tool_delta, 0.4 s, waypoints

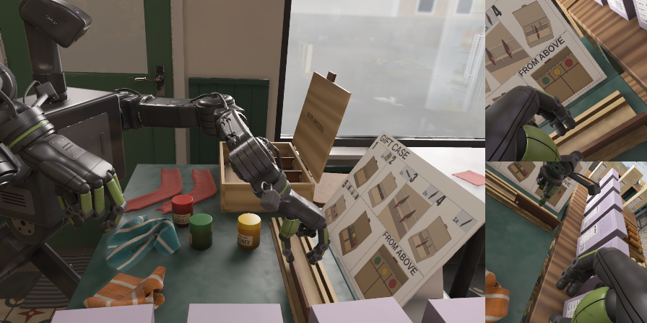R -213 297 467, 0 100 1, 100 0 -4, 28, tips 15 25 124, 24 69 125, 6 69 125, -10 40 66, -22 39 59. L 130 435 580, 0 100 -1, -100 0 -9, 27, tips 15 -26 124, 24 -68 125, 6 -67 125, -10 -40 66, -21 -39 59. Base. Camera 1347, 1 38 92, 100 -4 0

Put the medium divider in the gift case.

R500500500500500500499t500500500i500500500m500500500r500500500l500500499 L503505523500500500486t501489497i499505499m500506498r500500498l500500498 B500500500
